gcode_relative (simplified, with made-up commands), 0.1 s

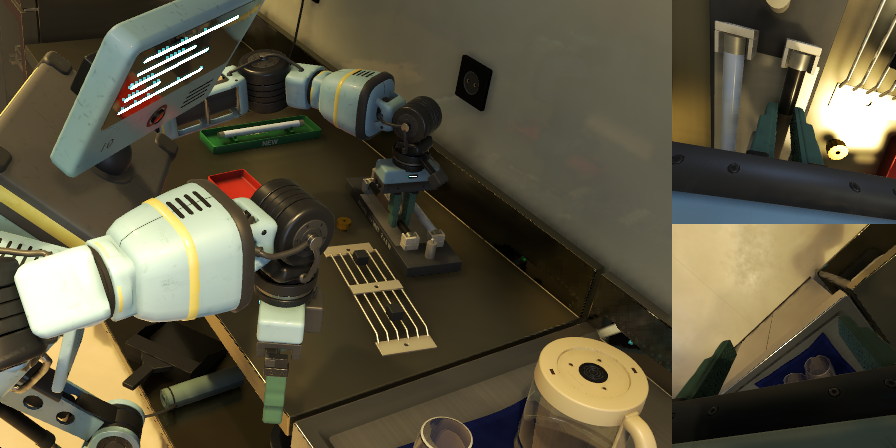R 424 -338 211, 0 0 -100, 0 100 0, 110. L 637 300 47, 0 0 -100, -95 -32 0, 15. Base. Camera 415 -1079 881, 6 85 -53, 99 -1 11

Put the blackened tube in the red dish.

T2 G91 G1 X-0.5 Y0.4 Z7.5 A0.0 B0.0 C0.0 S12.7
